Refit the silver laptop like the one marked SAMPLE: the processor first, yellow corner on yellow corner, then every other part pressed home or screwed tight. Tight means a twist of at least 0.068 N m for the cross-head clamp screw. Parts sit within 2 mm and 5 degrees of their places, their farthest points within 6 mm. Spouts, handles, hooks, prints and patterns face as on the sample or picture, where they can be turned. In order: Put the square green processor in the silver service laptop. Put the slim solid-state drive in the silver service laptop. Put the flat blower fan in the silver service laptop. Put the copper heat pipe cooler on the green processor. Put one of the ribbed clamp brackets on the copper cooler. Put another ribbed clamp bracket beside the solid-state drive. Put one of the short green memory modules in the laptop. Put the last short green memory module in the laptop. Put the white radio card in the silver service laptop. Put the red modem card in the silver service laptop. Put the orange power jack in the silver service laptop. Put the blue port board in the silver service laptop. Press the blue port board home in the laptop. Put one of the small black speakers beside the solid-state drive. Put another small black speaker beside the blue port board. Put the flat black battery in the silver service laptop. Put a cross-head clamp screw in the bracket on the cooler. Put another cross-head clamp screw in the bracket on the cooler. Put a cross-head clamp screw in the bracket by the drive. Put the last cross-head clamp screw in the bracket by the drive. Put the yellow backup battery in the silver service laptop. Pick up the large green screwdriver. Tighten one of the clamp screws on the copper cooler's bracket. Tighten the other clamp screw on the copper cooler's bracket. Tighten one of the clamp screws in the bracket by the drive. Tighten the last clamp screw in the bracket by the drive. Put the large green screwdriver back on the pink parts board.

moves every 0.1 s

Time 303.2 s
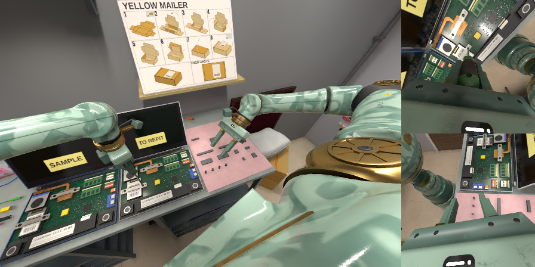C546 R517610330444571458441501581049e607545319 L439606308499600499576500435033e400533251 E464546

L500499500500443501500
L500499500500443501500
L500499500500442500500
L500499499501442500500
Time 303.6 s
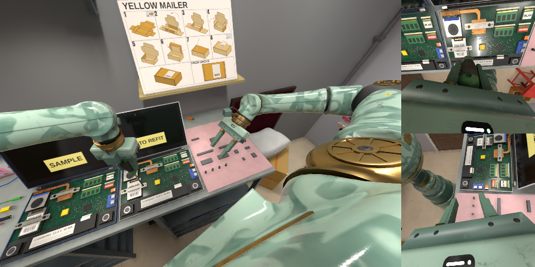C546 R517610330444571458441501581049e607545319 L440606308500600498599500517033e403526252 E464546

L500499499500442500500
L500499499500443500500
L501499500500447501500e512482503
L501503500500467501500
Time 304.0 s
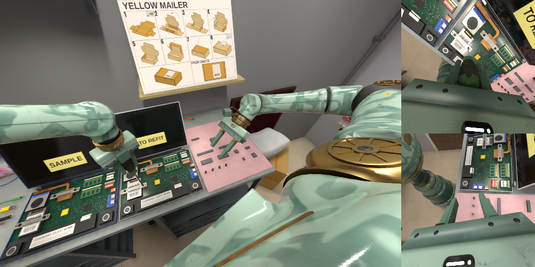C546 R517610330444571458441501581049e607545319 L440606308500600499557501582033e407519253 E464546

L500506500500492500500
L499505499500523500500
L500501499500546499500
L500501499500556499500
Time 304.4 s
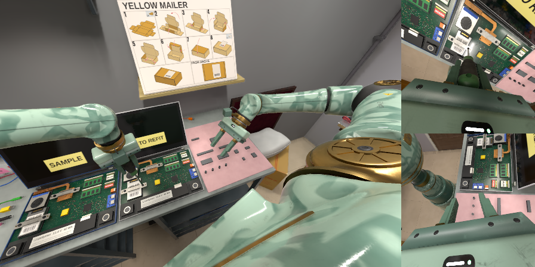C546 R517610330443571458441501581049e607545319 L440607308500600499585501552033e406522253 E464546

L500501499500557499500e491518498
L500501499500558499500
L500501500500559499500
L500501500499558499500
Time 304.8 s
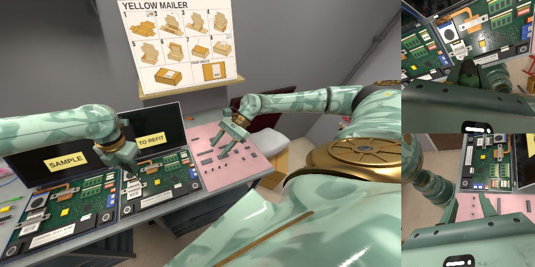C546 R517610330443571458441501581049e607545319 L440607308499600499595500469033e402529252 E464546

L500501500500558499500
L500501499500558499500
L500501499500558499500
L500501499500558499500
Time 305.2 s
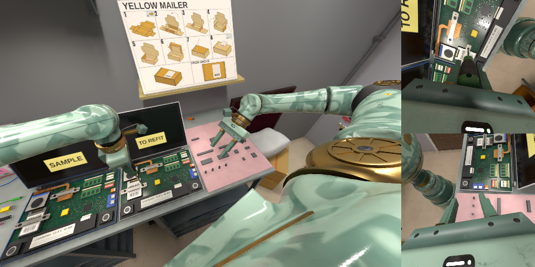C546 R517610330444571458441501581049e607545319 L439607308499600500538500407033e399537251 E464546

L500501500500558499500
L500501499500559499500
L500501499500558499500
L500501499500557500500
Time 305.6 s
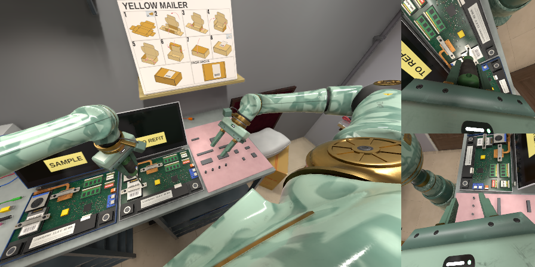C546 R517610330444571458441501581049e607545319 L439607308499600501454500411033e398545249 E464546

L501501499500558500500
L500501500500559499500
L500501500500558499500
L500501499500558499500
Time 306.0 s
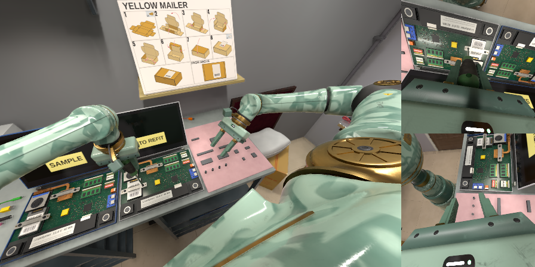C546 R517610330444571458441501581049e607545319 L440607308500600501402500479033e398552248 E464546

L500501499500559499500
L500501499500558499500
L500501499500554499500
L500501499500534500500
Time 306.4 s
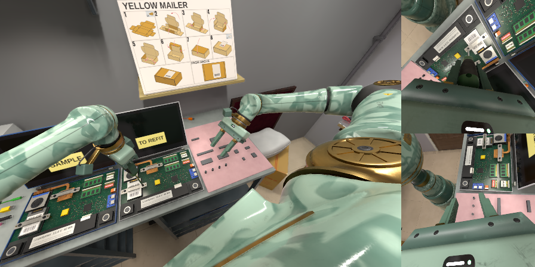C546 R517610330444571458441501581049e607545319 L439607308501600501417500555033e399558248 E464546

hold
hold
hold
L500497500500501499500
L500494500500498500500
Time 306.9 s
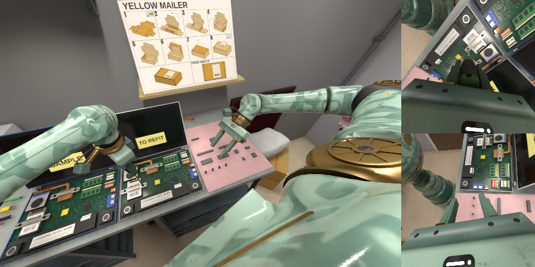C546 R517610330444571458441501581049e607545319 L439607308501600501419500559033e399559247 E464546

L500494500500478500500
L500497500500455500500
L500499499500444500500
L500499499500443500500
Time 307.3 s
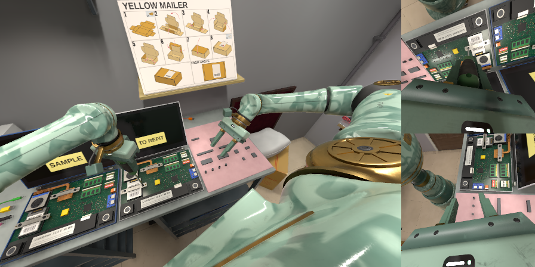C546 R517610330443571458441501581049e607545319 L440606308500600501400500507033e398553248 E464546

L500499500500443500500
L500499500500443501500
L500499500500442501500
L500499499500443500500
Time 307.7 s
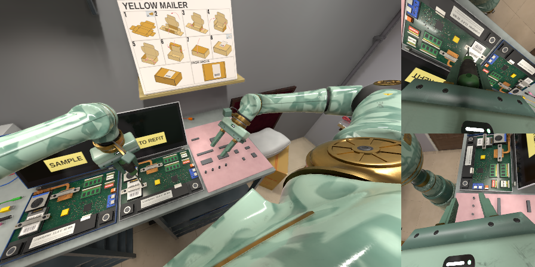C546 R517610330444571458441501581049e607545319 L439606308499600501431500428033e398546249 E464546

L500499499500443500500
L500499500500442500500
L500499500500443500500
L500499499500444501500
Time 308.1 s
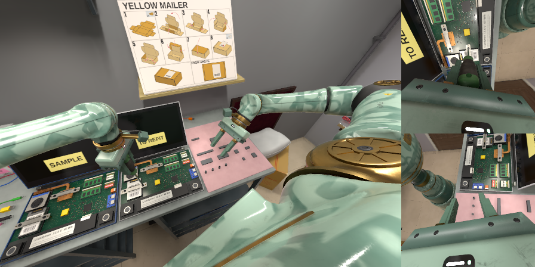C546 R517610330444571458441501581049e607545319 L439606308499600500510500401033e399539250 E464546

L500499499500443501500
L500499500500443500500
L500499499500443500500e506481503
L500499499500442501500
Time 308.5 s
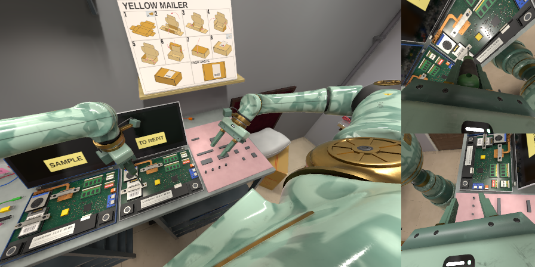C546 R517610330444571458441501581049e607545319 L439606308499600499583500444033e401531251 E464546

L501499500500443500500
L501499500501443500500
L500499499500443501500
L500498499500443500500e511478502
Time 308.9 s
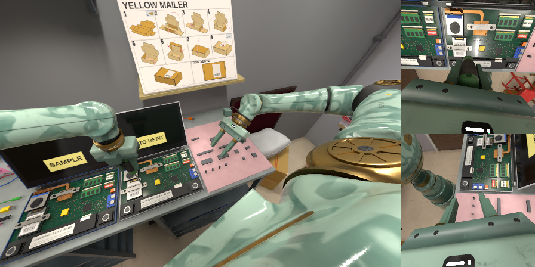C546 R517610330444571458441501581049e607545319 L440606308500600498596501527033e404523252 E464546

L500499500500442500500
L500500500500447500500e506490501
L500503500500467501500e500501500
L499506499500492501500
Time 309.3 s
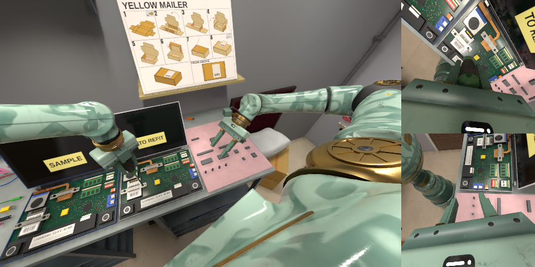C546 R517610330444571458441501581049e607545319 L440606308501600499554501584033e407518253 E464546

L500505499500523500500
L500502499500546500500
L500501499500556499500
L499501499500557499500
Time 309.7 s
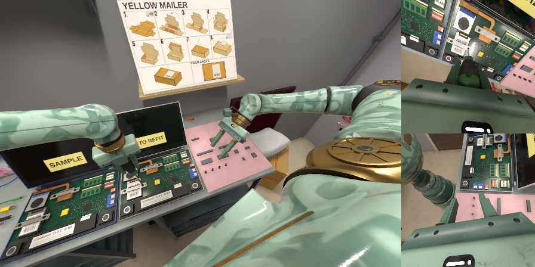C546 R517610330443571458441501581049e607545319 L439607308500600499590501543033e404525252 E464546

L500501500500558499500
L500501500499558500500
L500501500500559500500
L500501499500558499500
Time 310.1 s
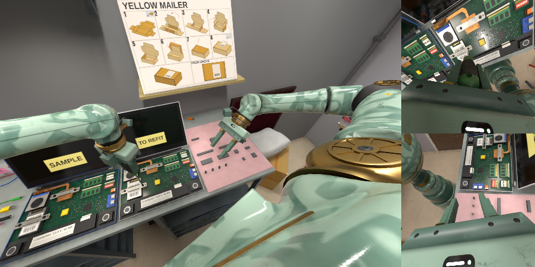C546 R517610330443571458441501581049e607545319 L440607308499600499591501458033e401533251 E464546

L499501499500558499500
L500501500500558499500
L500501500500558500500
L500501500500555500500
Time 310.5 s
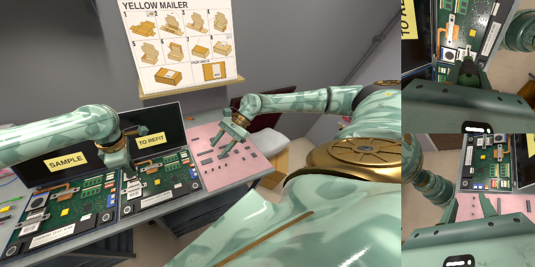C546 R517610330443571458441501581049e607545319 L439607308499600500527500404033e399540250 E464546

L500501499500542500500
L500501499500528500500
L500499500500495500500
hold
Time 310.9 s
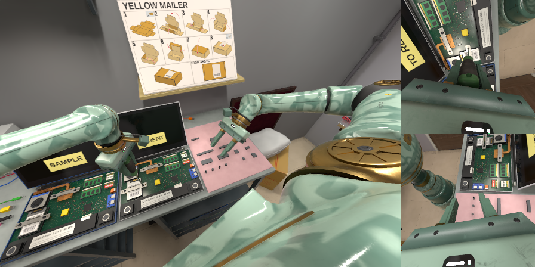C546 R517610330444571458441501581049e607545319 L439607309499600500495500400033e398543250 E464546

hold
hold
hold
L500500499501514500500
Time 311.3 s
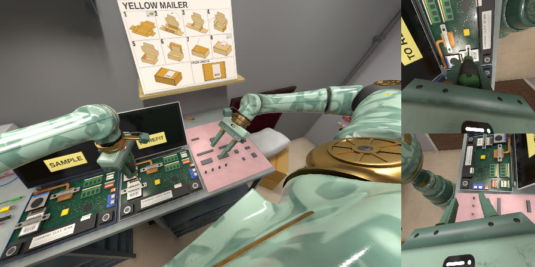C546 R517610330444571458441501581049e607545319 L439607309499600500497500400033e399543250 E464546

L500501499501525500500
L499501499500518500500
L499501500500507500500
L500501500500502500500
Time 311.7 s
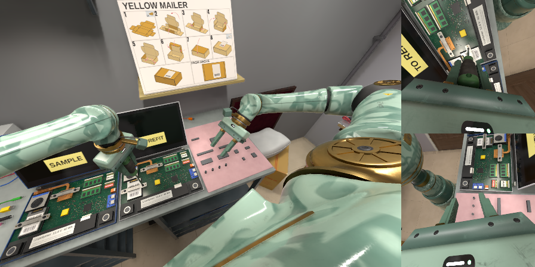C546 R517610330443571458441501581049e607545319 L439607308499600501475500403033e398545249 E464546

hold
hold
L500501500500497500500
L500499500500495500500
L500492499
